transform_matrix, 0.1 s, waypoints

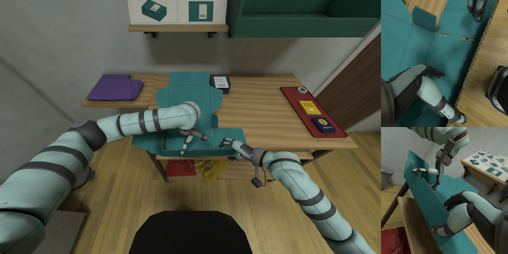R 398 -146 834, 23 38 -90, 74 53 41, 45, tips 12 10 104, 18 68 105, 3 68 105. L 429 19 819, -44 26 -86, -83 26 50, 81, tips 13 16 100, 18 -89 104, 3 -95 102. Base. Head 0 43. Camera 164 -1 1313, 60 0 -80, 0 -100 0
right matrix: -0.629 0.743 0.228 0.398 0.761 0.528 0.376 -0.146 0.159 0.410 -0.898 0.834; gripper: 0.045; thumb: 0.012 0.010 0.104; index: 0.018 0.068 0.105; middle: 0.003 0.068 0.105
left matrix: -0.354 -0.825 -0.440 0.429 -0.930 0.262 0.258 0.019 -0.098 0.500 -0.860 0.819; gripper: 0.081; thumb: 0.013 0.016 0.100; index: 0.018 -0.089 0.104; middle: 0.003 -0.095 0.102
base: 0.000 0.000 0.000
head: 0.001 0.747

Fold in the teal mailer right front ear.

right matrix: -0.632 0.740 0.232 0.435 0.759 0.531 0.377 -0.138 0.156 0.414 -0.897 0.835; thumb: 0.012 0.011 0.105; index: 0.018 0.069 0.105; middle: 0.003 0.067 0.105
left matrix: -0.358 -0.802 -0.477 0.427 -0.929 0.258 0.265 0.021 -0.090 0.538 -0.838 0.811; gripper: 0.080; thumb: 0.012 0.010 0.101; index: 0.018 -0.093 0.102; middle: 0.005 -0.094 0.104
base: 0.000 0.000 -0.001
head: -0.011 0.738
